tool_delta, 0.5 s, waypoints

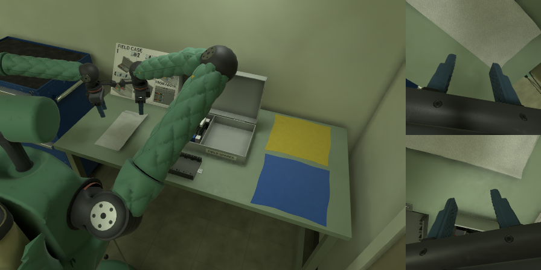R -276 848 1093, -8 100 -1, -15 0 99, 50. L -455 848 1067, 9 100 1, 14 -1 -99, 51. Base. Camera 1835, 2 68 73, 100 -3 0

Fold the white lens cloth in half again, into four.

R543474508495503556500 L503455505496502555500 B500500500
